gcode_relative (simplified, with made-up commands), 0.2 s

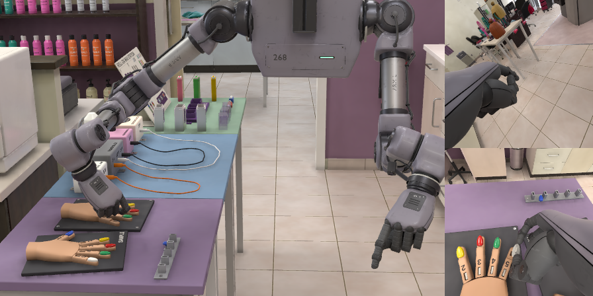R 289 -487 57, -51 -14 -85, 34 87 -35, 10, tips 16 28 108, 22 62 110, 5 44 64, -12 42 58, -28 39 52. L 598 212 124, 4 -12 -99, -91 41 -9, 0, tips 27 -83 88, 26 -110 121, 5 -41 64, -11 -37 59, -27 -37 55. Base. Camera 1848 113 739, -94 -18 -30, -18 98 -2

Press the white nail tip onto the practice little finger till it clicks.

T1 G91 G1 X-2.2 Y5.0 Z0.4 A-10.3 B-3.6 C-8.1 S0.0
